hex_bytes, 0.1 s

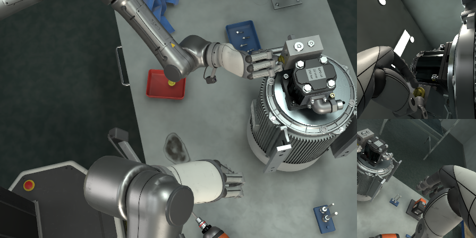R 2 816 157, 0 100 0, 98 0 22, 104, tips 9 -10 133, 25 112 135, 7 113 135, -11 113 131. L 209 1059 515, 98 2 18, -15 65 74, 8, tips 17 -33 123, 19 -67 124, 7 -47 75, -11 -44 67. Camera 1492, -4 94 33, 100 4 0

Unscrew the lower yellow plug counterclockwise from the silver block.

7FF8008008008008000008008008008008008008008008008008008007FC7F88018017FC56CFFF8007F38008008008008008007F38007F97F3
